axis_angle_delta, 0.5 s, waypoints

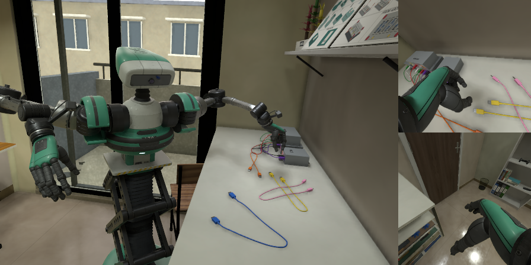R 416 -336 215, 15 44 -88, 94 -34 -1, 96, tips 15 -12 123, 21 106 124, 4 106 125, -13 107 122, -28 104 102. L 320 596 138, 28 0 -96, 4 -100 1, 15, tips 15 -26 124, 15 -69 125, 6 -43 74, -10 -40 66, -21 -39 60. Base. Camera 1141 -395 568, -81 51 -29, 52 85 5

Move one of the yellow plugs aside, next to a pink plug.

right position: 0.0 0.0 0.0
left position: 4.1 -1.5 -5.2; rotation: -0.02 -0.24 -0.97 21.3; gripper: 1.5; thumb: -0.1 0.0 0.1; index: 0.0 0.0 0.0; middle: 0.0 0.0 0.0; ring: 0.0 0.0 0.0; little: 0.0 0.0 0.0
base: 0.0 0.0 0.0
